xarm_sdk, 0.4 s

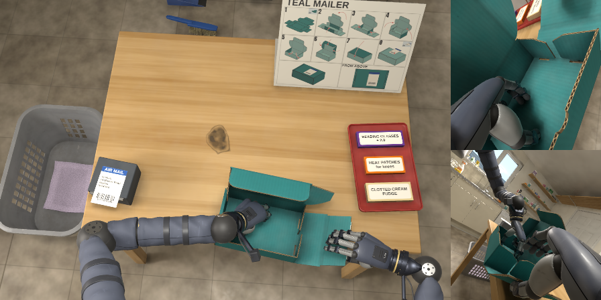R 359 -267 839, 21 66 -72, 22 69 69, 61, tips 15 8 124, 21 84 125, 4 84 125, -13 84 122, -27 85 110. L 444 -45 757, 0 0 -100, -70 71 -1, 55, tips 15 -12 124, 24 -81 125, 6 -82 125, -10 -40 66, -22 -39 60. Base. Camera 95 11 2124, 39 3 -92, 5 -100 -1
right.set_servo_cartesian([358.6, -266.9, 838.9, 136.1, -0.2, 162.4])
right.set_gripper_position(539)
right.move_thumb(15.4, 8.1, 124.5)
right.move_index(20.7, 84.0, 125.5)
right.move_middle(3.9, 83.8, 125.2)
right.move_ring(-12.7, 84.5, 121.6)
right.move_little(-27.3, 85.1, 110.4)
left.set_servo_cartesian([443.6, -45.3, 757.2, -179.7, 0.1, -135.5])
left.set_gripper_position(484)
left.move_thumb(15.2, -11.7, 124.3)
left.move_index(23.8, -81.4, 125.3)
left.move_middle(6.3, -81.5, 125.1)
left.move_ring(-10.3, -39.8, 65.8)
left.move_little(-21.6, -38.9, 59.7)
base.move(0.0, 0.0, 0.0)

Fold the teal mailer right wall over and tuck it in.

right.set_servo_cartesian([377.3, -226.1, 876.2, 139.7, 0.0, 167.1])
right.set_gripper_position(518)
right.move_thumb(14.6, 11.1, 124.5)
right.move_index(21.2, 83.9, 125.4)
right.move_middle(3.9, 83.9, 125.5)
right.move_ring(-13.0, 84.9, 121.6)
right.move_little(-28.0, 87.6, 109.7)
left.set_servo_cartesian([442.8, -45.1, 744.5, -179.1, -0.1, -135.0])
left.set_gripper_position(353)
left.move_thumb(21.8, -22.5, 123.8)
left.move_index(23.8, -82.4, 125.3)
left.move_middle(5.7, -81.4, 125.3)
left.move_ring(-10.4, -39.8, 65.8)
left.move_little(-21.3, -38.9, 59.8)
